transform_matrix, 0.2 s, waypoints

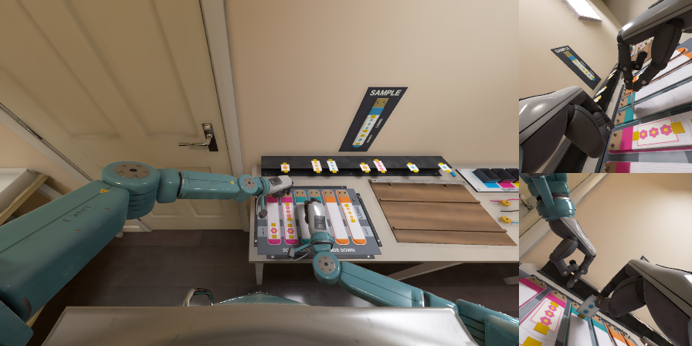R 429 -172 73, 76 0 -65, 64 -12 76, 0, tips 15 39 124, 17 51 125, 7 44 66. L 491 -110 54, 20 -35 -91, -46 79 -41, 0, tips 21 -44 80, 18 -48 124, 6 -44 75. Base. Head 0 50. Camera 111 0 627, 64 0 -77, 0 -100 0
right matrix: 0.073 0.641 0.764 0.429 0.993 -0.119 0.004 -0.172 0.093 0.758 -0.645 0.073; gripper: 0.000; thumb: 0.015 0.039 0.124; index: 0.017 0.051 0.125; middle: 0.007 0.044 0.066
left matrix: -0.866 -0.456 0.204 0.491 -0.499 0.791 -0.353 -0.110 -0.001 -0.408 -0.913 0.054; gripper: 0.000; thumb: 0.021 -0.044 0.080; index: 0.018 -0.048 0.124; middle: 0.006 -0.044 0.075
base: 0.000 0.000 0.000
head: 0.001 0.872

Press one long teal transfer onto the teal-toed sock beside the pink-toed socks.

right matrix: 0.074 0.642 0.763 0.419 0.993 -0.119 0.004 -0.171 0.093 0.757 -0.646 0.057; thumb: 0.016 0.044 0.123; index: 0.018 0.047 0.124; middle: 0.007 0.044 0.067
left matrix: -0.866 -0.462 0.192 0.493 -0.500 0.802 -0.327 -0.132 -0.003 -0.380 -0.925 0.053; index: 0.018 -0.048 0.125; middle: 0.006 -0.044 0.074
head: 0.000 0.871
